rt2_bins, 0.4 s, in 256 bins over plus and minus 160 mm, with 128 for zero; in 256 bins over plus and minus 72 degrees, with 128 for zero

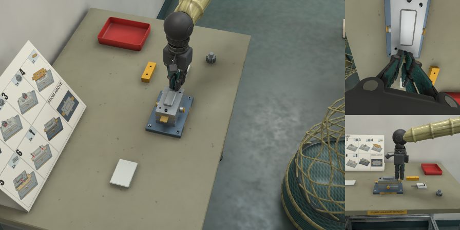R 828 13 96, 0 0 -100, 83 -56 1, 8. Camera 931 1039 1132, -6 -65 -76, -100 8 0

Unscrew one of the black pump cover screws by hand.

0 141 126 128 128 128 207 255
